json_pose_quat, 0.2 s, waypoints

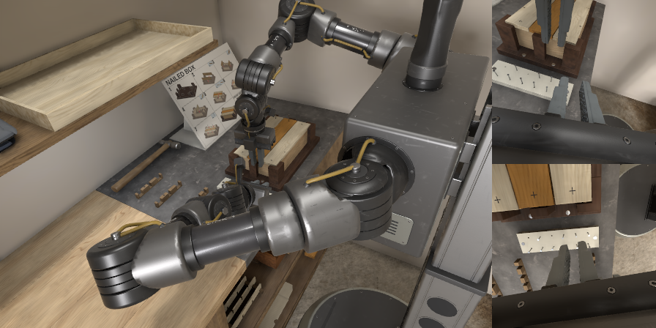R 451 -14 931, 1 -4 -100, -99 -17 0, 14. L 394 57 915, 15 -86 -48, -99 -17 -1, 18. Base. Camera -36 672 1589, 48 -62 -62, -83 -56 -9
{"right": {"position": [0.451, -0.014, 0.931], "rotation": [0.013, 0.764, -0.645, 0.015], "gripper": 0.014}, "left": {"position": [0.394, 0.057, 0.915], "rotation": [0.327, 0.657, -0.556, 0.391], "gripper": 0.018}, "base": [0.000, 0.000, 0.000]}

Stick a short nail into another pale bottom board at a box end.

{"right": {"position": [0.450, -0.005, 0.887], "rotation": [0.011, 0.762, -0.647, 0.014]}, "left": {"position": [0.391, 0.068, 0.914], "rotation": [0.327, 0.657, -0.558, 0.388]}}
